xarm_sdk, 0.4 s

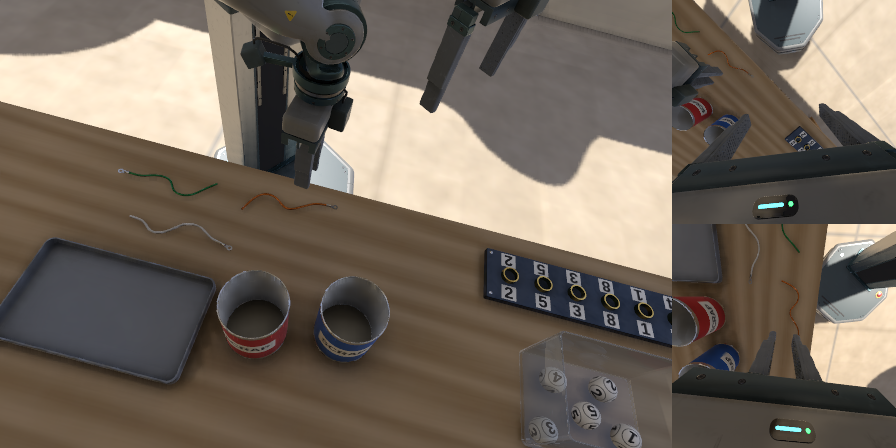R 421 -291 150, -1 -2 -100, -50 87 -1, 30. L 513 -97 307, 0 0 -100, 0 100 0, 128. Camera 712 -577 662, -31 43 -85, 66 74 13
right.set_servo_cartesian([421.0, -290.6, 150.1, -179.4, -0.9, -149.9])
right.set_gripper_position(199)
left.set_servo_cartesian([513.5, -96.6, 306.9, 179.9, -0.1, -180.0])
left.set_gripper_position(850)

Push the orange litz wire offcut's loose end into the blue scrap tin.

right.set_servo_cartesian([434.1, -225.7, 76.1, -180.2, 0.2, -139.4])
left.set_servo_cartesian([513.3, -96.9, 307.0, 179.9, -0.1, -180.0])
